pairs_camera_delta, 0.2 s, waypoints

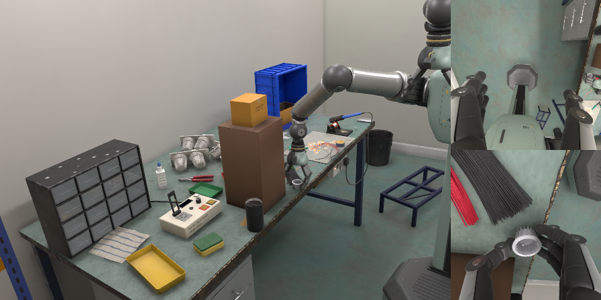R 316 144 1712, 2 97 24, 91 8 -42, 35, tips 0 -27 144, 23 25 146, 0 27 146, -23 25 146. L 575 -144 1078, 10 91 40, -71 -21 67, 126, tips 0 76 145, 23 -74 147, 0 -74 147, -23 -74 147. Camera 870, -10 -91 -40

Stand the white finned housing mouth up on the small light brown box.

R: position x=+0 y=+0 z=+0 grip=-16 thumb thumb_x=+0 thumb_y=+8 thumb_z=-2 index index_x=+0 index_y=-5 index_z=-1 middle middle_x=+0 middle_y=-6 middle_z=-1 ring ring_x=+0 ring_y=-5 ring_z=-1 | L: position x=+0 y=+0 z=+0 rotation rx=+0.0 ry=+0.0 rz=+0.1
